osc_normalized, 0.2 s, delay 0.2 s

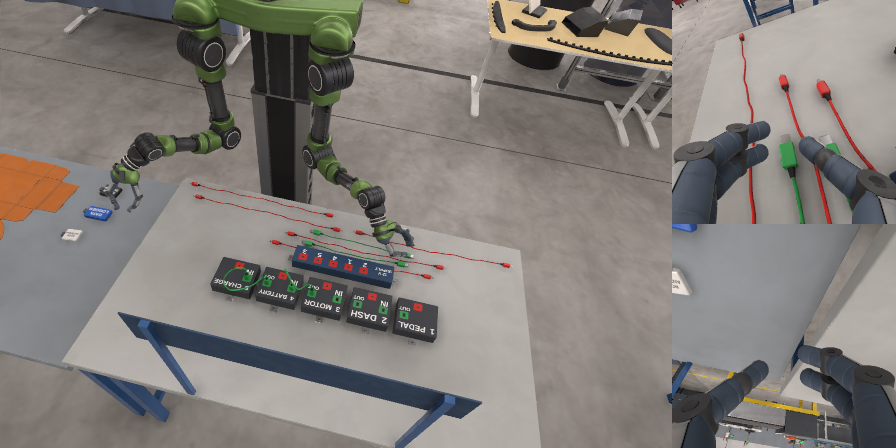R 489 -406 107, 59 0 -81, -27 94 -19, 27, tips 0 -23 146, 12 21 147, -12 21 146. L 353 606 54, 2 82 -57, 92 -24 -31, 26, tips 0 22 145, 12 -21 147, -12 -21 146. Base. Camera 1242 441 1203, -63 -7 -78, -22 97 8

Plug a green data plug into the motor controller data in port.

[0.000, 0.000, 0.000, 0.000, 0.000, 0.000, 0.57, 0.000, 0.000, 0.000, 0.000, 0.000, 0.000, 0.000, 0.000, 0.000, -0.001, -0.004, -0.040, -0.007, -0.001, 0.003, 0.74, 0.000, -0.013, 0.000, 0.000, 0.015, 0.000, 0.000, 0.015, 0.000, 0.000, 0.000, 0.000]
